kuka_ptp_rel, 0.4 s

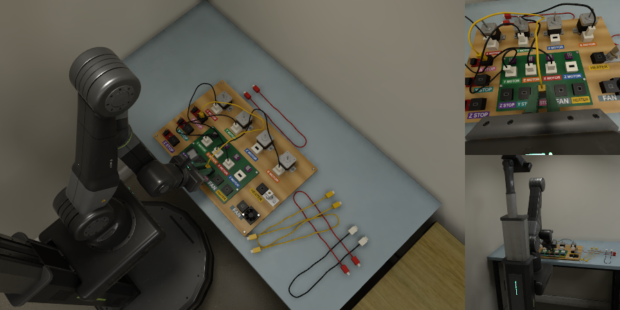R joints 1 39 140 -1 -37 0, 389 -71 61, 62 -1 -79, 0 -100 0, 13. Torso joints 431. Base. Camera 230 -498 1237, 20 32 -93, 74 -67 -7

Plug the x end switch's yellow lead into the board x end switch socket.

PTP_REL {A1 -0.08, A2 3.07, A3 0.05, A4 0.02, A5 -3.17, A6 0.70}
GRIP(0.0)
